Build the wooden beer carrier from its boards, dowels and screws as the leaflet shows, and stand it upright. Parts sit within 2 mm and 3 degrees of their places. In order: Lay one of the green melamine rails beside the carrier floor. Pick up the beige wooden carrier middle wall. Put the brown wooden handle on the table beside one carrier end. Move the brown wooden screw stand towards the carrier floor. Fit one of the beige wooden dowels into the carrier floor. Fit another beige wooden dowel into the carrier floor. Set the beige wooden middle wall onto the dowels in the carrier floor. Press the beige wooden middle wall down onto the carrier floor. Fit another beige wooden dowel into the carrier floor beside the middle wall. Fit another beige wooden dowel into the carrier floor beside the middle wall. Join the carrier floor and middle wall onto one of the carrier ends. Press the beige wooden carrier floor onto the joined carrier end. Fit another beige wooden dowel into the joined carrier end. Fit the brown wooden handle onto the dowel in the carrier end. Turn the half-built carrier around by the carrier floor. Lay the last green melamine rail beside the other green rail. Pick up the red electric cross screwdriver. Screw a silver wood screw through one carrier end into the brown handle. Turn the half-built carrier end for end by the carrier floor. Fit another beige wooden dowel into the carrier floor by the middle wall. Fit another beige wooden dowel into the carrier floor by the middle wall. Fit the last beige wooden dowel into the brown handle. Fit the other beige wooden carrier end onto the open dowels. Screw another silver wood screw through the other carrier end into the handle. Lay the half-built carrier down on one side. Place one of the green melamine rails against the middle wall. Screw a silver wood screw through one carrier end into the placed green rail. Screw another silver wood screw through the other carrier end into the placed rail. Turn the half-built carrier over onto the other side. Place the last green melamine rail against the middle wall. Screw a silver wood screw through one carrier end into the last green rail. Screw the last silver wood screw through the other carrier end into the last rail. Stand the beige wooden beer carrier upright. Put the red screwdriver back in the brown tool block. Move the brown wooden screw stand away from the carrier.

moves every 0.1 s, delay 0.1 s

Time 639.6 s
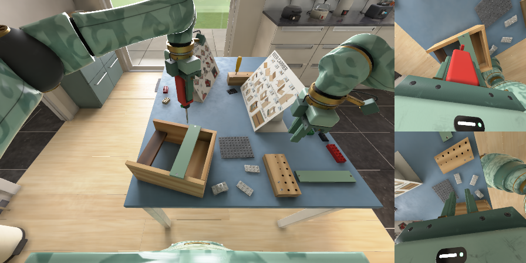C551 R571588317500600500481500402022e627531270 L486577348501600500567500425042e427527306 E500550

L455492474499486500500
L455492473499486500500
L455491472499486500500
L455491472499486500500
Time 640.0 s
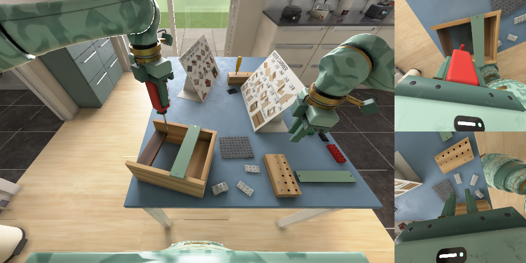C551 R571588317500600500481500402022e627531270 L467574337501600500580499440042e406523298 E500550

L455491473499486500500
L455492472499486500500
L455492473499486500500
L456492473499486500500
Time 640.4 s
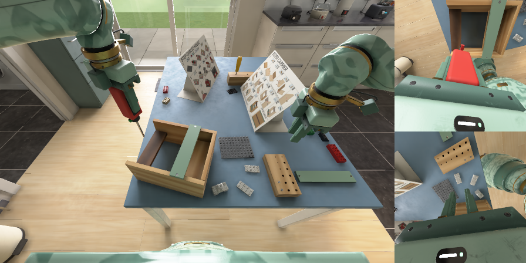C551 R571588317500600500481500402022e627531270 L450571327502600500589499455042e392521288 E500550

L458492475500487500500
L466493479500489500500
L475494484499492500500
L486496491
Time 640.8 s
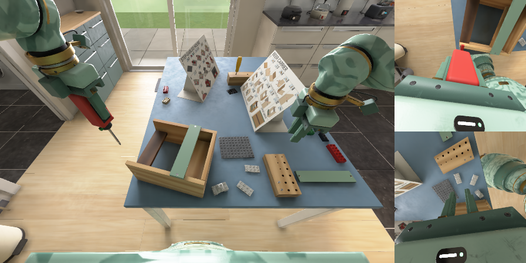C551 R571588317500600500481500402022e627531270 L435569318502600501596498471042e379521274 E500550

L495498497500498500500
hold
hold
B500501501
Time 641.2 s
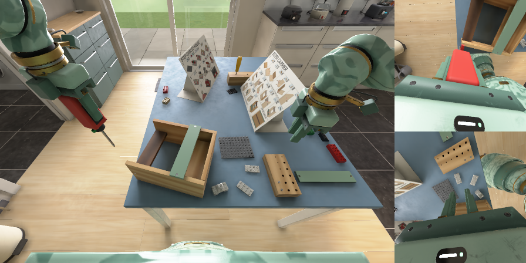C551 R571588317500600500481500402022e627531270 L432569316502600500596498474042e376521271 E500550

B498505508
L500498499 B495514520
B491523534
B487531545
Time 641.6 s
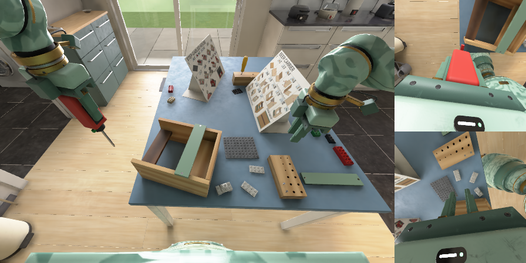C551 R571589317499600500481499402022e628531269 L432568316501600500596499474042e377521272 E500550

B484538555
B483541559
B482541560
L501499499 B483538557
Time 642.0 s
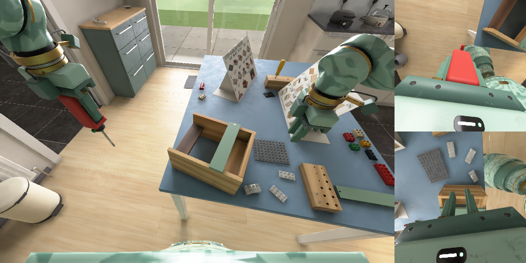C551 R571588317500600500481500402022e631531268 L432568316502600500596498474042e380521274 E500550

B486533549
B490527538
B493518524
B497507511
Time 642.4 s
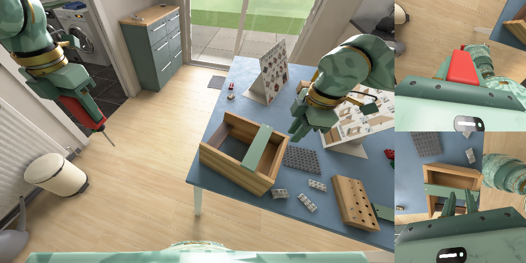C551 R572588317500600500481500402022e628531270 L433569316502600500596498474042e377521271 E500550

hold
hold
hold
hold
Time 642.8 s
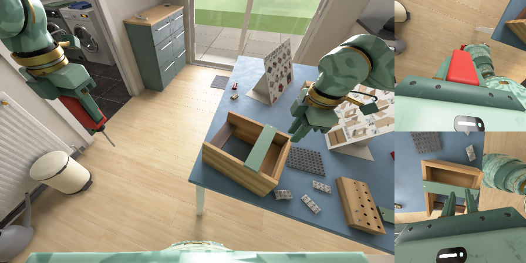C551 R571589317500600500481500402022e626531270 L432568316502600500596498474042e375521270 E500550

hold
hold
R499501500500501500523
R488506499500504500500
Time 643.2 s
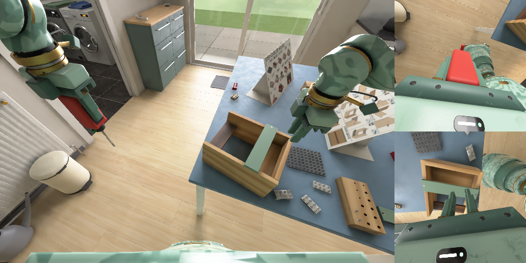C551 R571589317500600500480500402025e627531271 L432568316502600500596498474042e376521271 E500550

R476512498500508500500
R465518498500512500500
R457522498500515500500
R453525498500517500500
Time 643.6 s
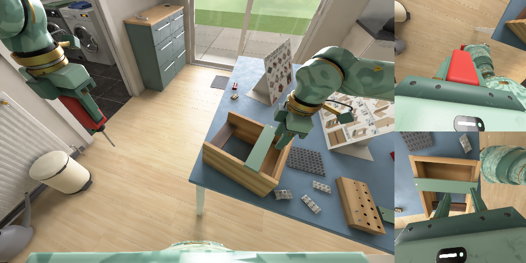C551 R558596316500600499465499406045e620534281 L432569316502600500596498474042e376521271 E500550

R453526498500517501500
R457529498500515501500
R464532498501512501500
R479531498501507500500
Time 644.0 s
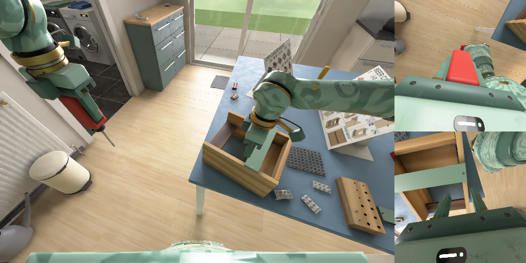C551 R540608316500600498445499416045e608543292 L432569316502600500596498474042e376521271 E500550

R492527498
R499516499
hold
hold
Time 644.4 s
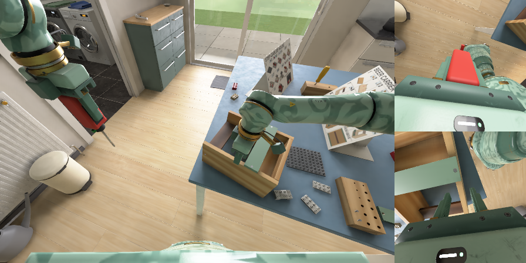C551 R537616315500600499443499418045e605547293 L432568316502600500596498474042e376521271 E500550

hold
hold
R500510500
R499519500501501500500
R499522500
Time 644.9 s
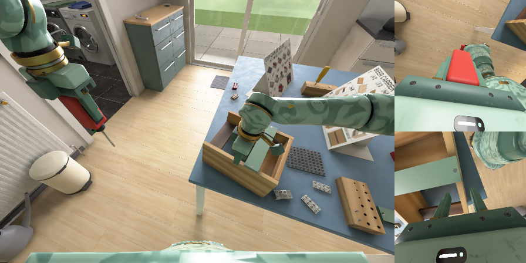C551 R537618316500600499443499418045e605548293 L432569316502600500596498474042e376521271 E500550

R500519500
R501519499
R501518499
R500518499
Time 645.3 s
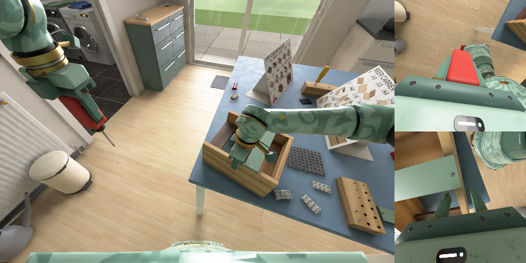C551 R537627315500600500443500418045e604553293 L432569316502600500596498474042e376521271 E500550

R500518500
R500518500
R500516499
R500510499
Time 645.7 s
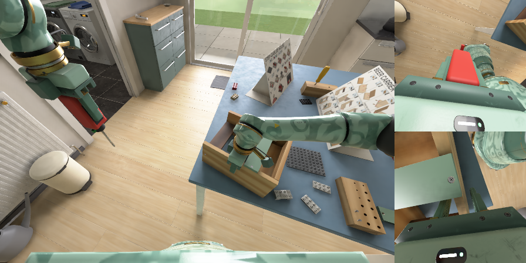C551 R537635316500600500443500418045e603558293 L432569316502600500596498474042e376521271 E500550

hold
hold
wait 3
R499500499
hold
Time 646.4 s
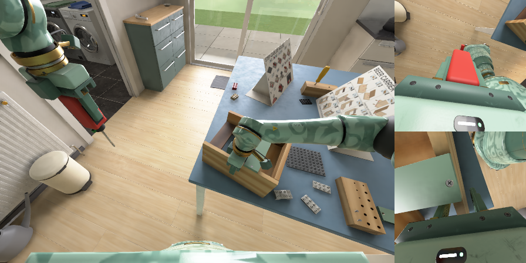C551 R537636316500600500443500418045e602559293 L432569316502600500596498474042e376521271 E500550

hold
hold
R501499499500500500460
R501499499500500500460
R500499500500500500467
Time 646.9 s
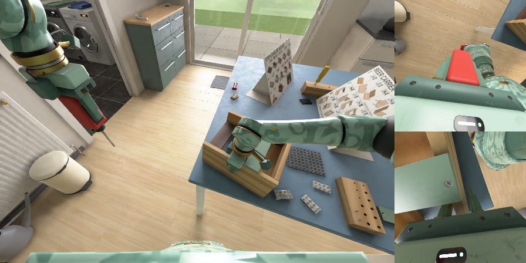C551 R537636315500600500443500418018e602559293 L432569316502600500596498474042e376521271 E500550

hold
hold
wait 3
R500487500
R499472500500500501500
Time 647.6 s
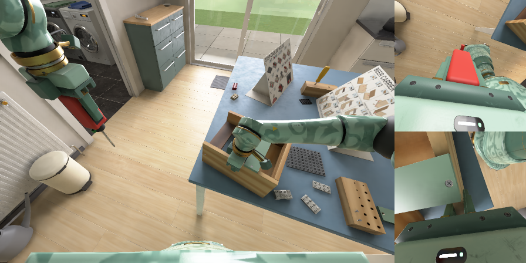C551 R537636315500600500443500418015e602559293 L432569316502600500596498474042e376521271 E500550

R499456502502501501500
R499441504505503500500
R498436504505504502500
R497439505504505504500
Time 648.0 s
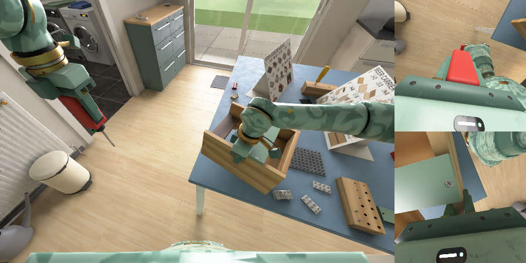C551 R536615316492600498440494420015e608549291 L432568316502600500596498474042e376521270 E500550

R497441506503506506500
R497442508503506507500
R497448508503508509500
R496457509503509511500
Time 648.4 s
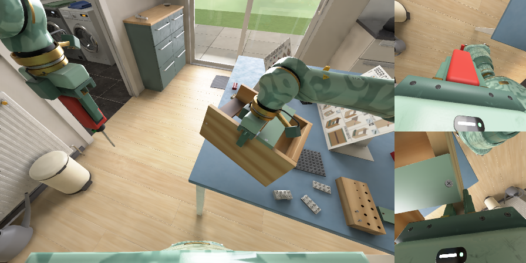C551 R534593319476597499434483427015e613542287 L432569316502600500596498474042e376521270 E500550

R498470510502510512500
R499478511501510511500
R501483511500510511500
R501484511500510511500
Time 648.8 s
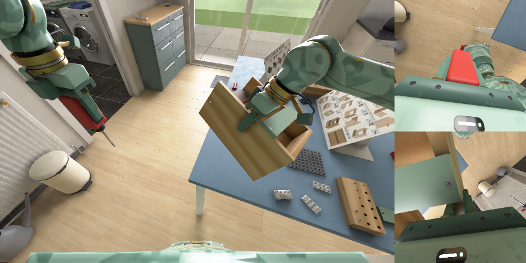C551 R533584322457590501430467437015e617544283 L432569316502600500596498474042e376521270 E500550

R503484510499509511500
R504484510498509511500
R505484510498509512500
R506485510497509512500
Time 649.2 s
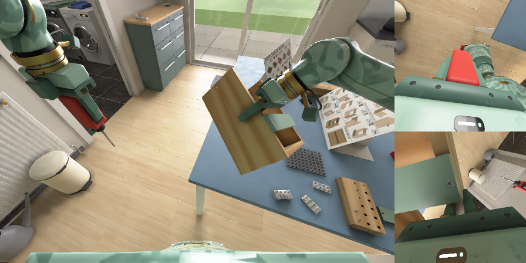C551 R534578328435576504433445451015e622549277 L432569316502600500596498474042e376521270 E500550

R508485510497507512500
R509485511496507512500
R509486511495507512500
R510487510494507512500
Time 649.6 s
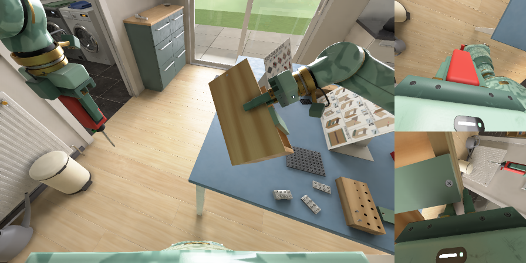C551 R537573332421561506442429461015e624552273 L432569316502600500596498474042e376521270 E500550

R511487510494506513500
R513488510494506513500
R513490510493505513500
R514490510493504513500
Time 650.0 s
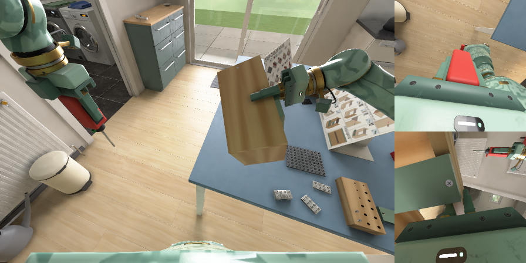C551 R542569338409540508459412476015e625557270 L432569316502600500596498474042e376521270 E500550

R514491510492504514500
R514493510491504515500
R514497510491503515500
R514504510491502514500
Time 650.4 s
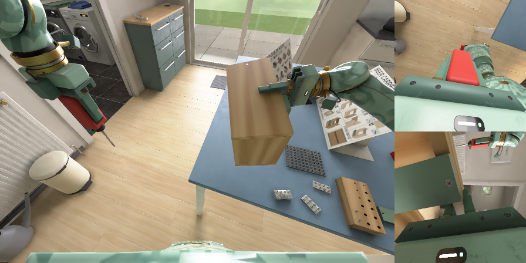C551 R547567342403521509478403487015e625561269 L432569316502600500596498474042e376521270 E500550

R513520509492502513500
R511536507493501512500
R508546505494501509500
R505546503495501506500
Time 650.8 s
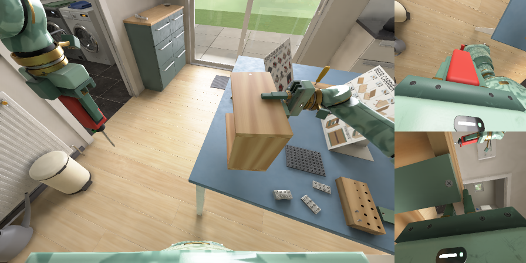C551 R553581347400503509497400498015e619571270 L432569316502600500596498474042e376521270 E500550

R502539500
R500528498498500502500
R500513498
hold
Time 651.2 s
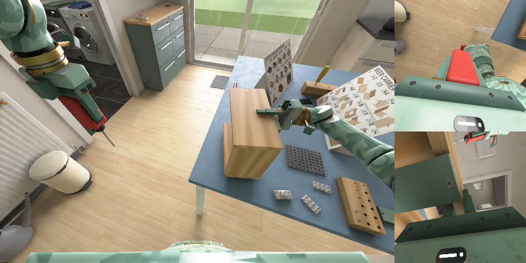C551 R554595347400501509499400499015e615576271 L432569316502600500596498474042e376521270 E500550

hold
hold
hold
R500504499498500502500
R501511500498500503500
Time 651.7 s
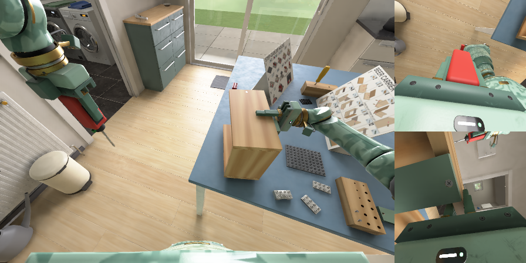C551 R554595347400501510499400500015e615577271 L432569316502600500596498474042e376521270 E500550

R500513499
R499509499
R499504498
hold
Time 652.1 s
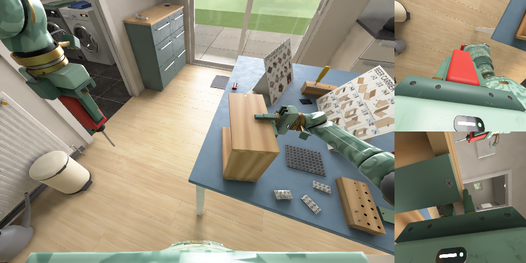C551 R554600348400499509501400500015e612579273 L432569316502600500596498474042e376521270 E500550

hold
R499504499499500500522
hold
hold
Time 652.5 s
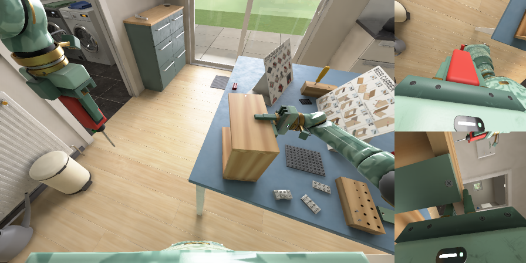C551 R554601348400500509501400501037e612579273 L432569316502600500596498474042e376521271 E500550

hold
R503500498
R513500497
R525500497
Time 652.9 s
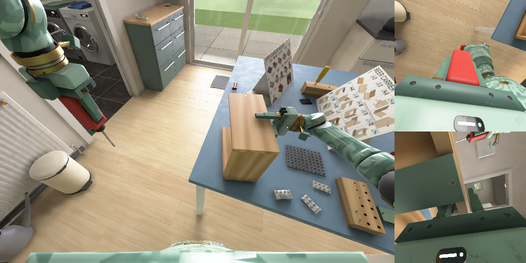C551 R555601347400499509501400501037e612579273 L432569316502600500596498474042e376521271 E500550

R533500497
R535500497
R536500496
R534499495498500499500
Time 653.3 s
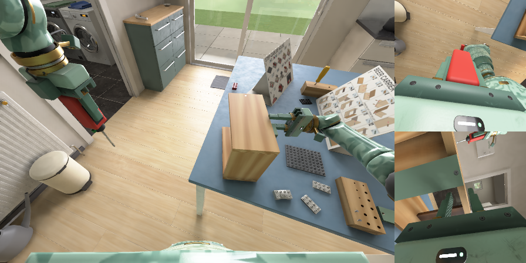C551 R570602346400499510501400501037e614576274 L432569316502600500596498474042e376521271 E500550

R525498493494500495500
R514497491489500490500
R504497489487501487500
R498497489486502486500
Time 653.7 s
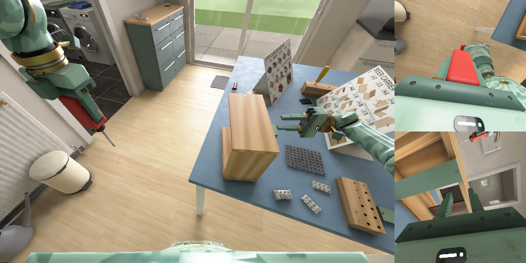C551 R577601343401510510491401512037e618573271 L432569316502600500596498474042e376521271 E500550

R497497490486503486500
R497496491486503486500
R497496490486504486500
R497496490487504487500
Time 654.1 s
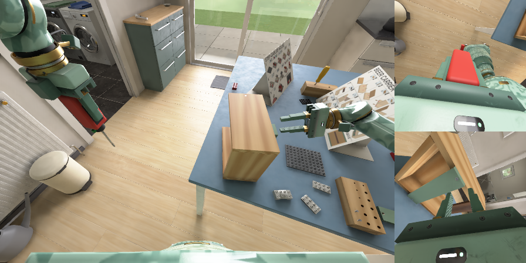C551 R576600339407534509471411535037e627564263 L432569316502600500596498474042e376521271 E500550

R497497490487505487500
R497496490487506486500
R497496490487507486500
R498496490488507486500
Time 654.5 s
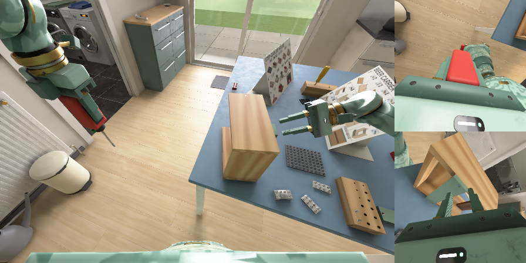C551 R574599335415551509460425552037e630559260 L432569316502600500596498474042e376521271 E500550

R498496490488508486500
R498495491489508486500
R498495490489509487500
R498496490489509487500
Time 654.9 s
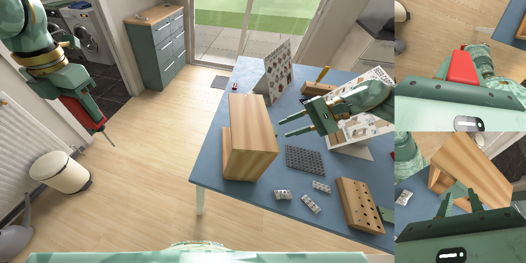C551 R573597332428569507453444568037e633554258 L432569316502600500596498474042e376521271 E500550

R499496490490510486500
R499495491490510486500e501489502
R498494490491511486500
R498494490492511486500
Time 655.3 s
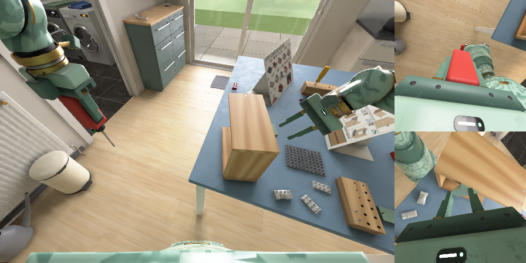C551 R573595328444583506456464582037e633549258 L432569316502600500596498474042e376521271 E500550

R499495490492511486500
R499495491493512486500
R498494491494512486500
R498494490494512485500
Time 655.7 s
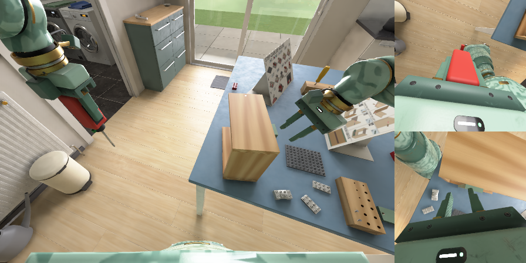C551 R572593324463593504465482592037e633547260 L432569316502600500596498474042e376521271 E500550

R499494490494512485500
R499494490495512486500
R499494490496513486500
R499494490497512486500
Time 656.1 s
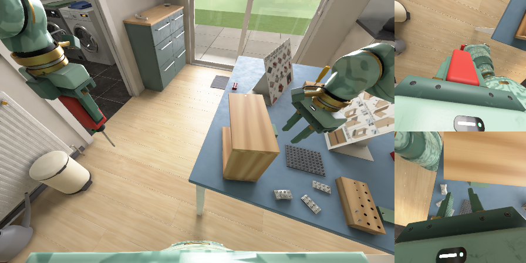C551 R572591319484599501480495598037e630545265 L432569316502600500596498474042e376521271 E500550

R499494492498510488500
R499495495499507491500
R499497497499504495500
R500499498
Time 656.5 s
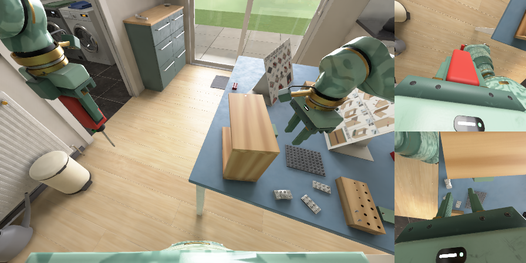C551 R571589317500600500493500600037e628542270 L432569316502600500596498474042e376521271 E500550

R501500499500500500500
hold
hold
B498504497
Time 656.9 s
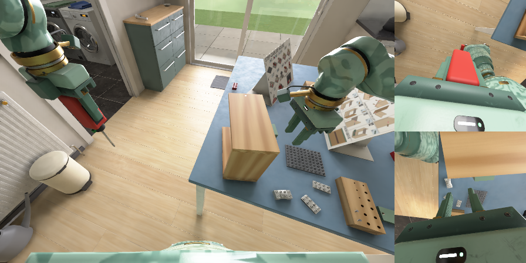C551 R571589317500600500494500600037e627542271 L432569316502600500596498474042e376521271 E500550

B494511490
B490518482
B487524476
B484530470
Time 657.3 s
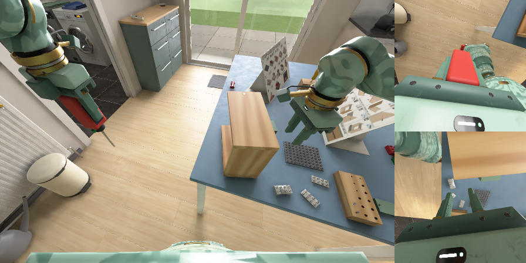C551 R571589317500600500494500600037e628542273 L432569316502600500596498474042e377521270 E500550

B482536465
R499499499 B480540461
B479543459
B478545457
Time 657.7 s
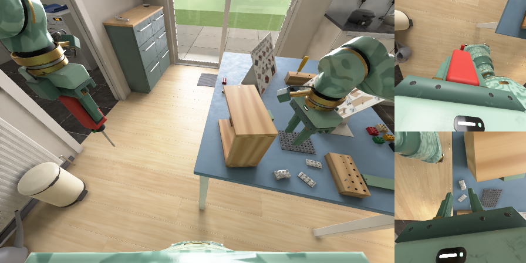C551 R571589317500600500494500600037e627542271 L432569316502600500596498474042e376521271 E500550

B478544457
B478542459
B480539462
B482535466
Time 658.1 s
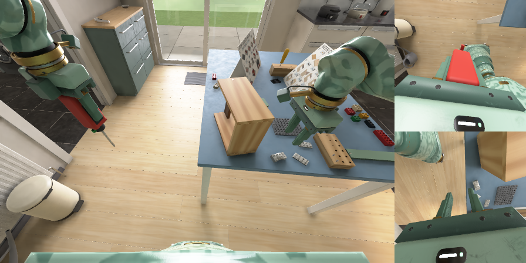C551 R571589317500600500494500600037e627542271 L432568316502600500596498474042e376521271 E500550

B485530471
B488523477
B491516484
B495508492
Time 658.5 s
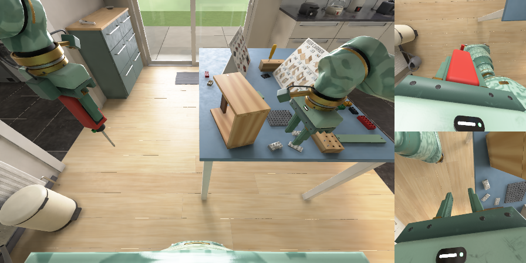C551 R571589317500600500494500600037e628542272 L432569316502600500596498474042e377521271 E500550

B499504496
B500504495
B500508491
B500513486
